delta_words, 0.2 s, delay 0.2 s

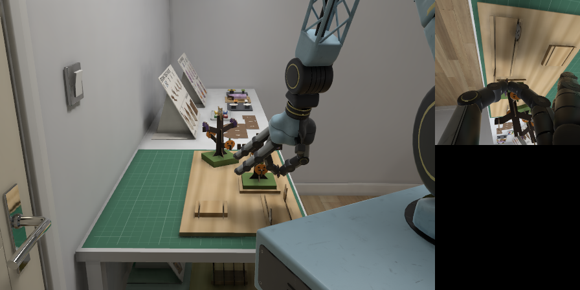R 167 405 998, -14 94 32, -99 -13 -3, 0, tips 0 -11 174, 30 111 169, 0 8 177, -30 112 167. Camera 538, 0 32 95, 100 0 0

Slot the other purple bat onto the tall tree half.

R left 50 up 56 away 73 tipaway 0 open 1t500518491i500496503m500471484r500496503
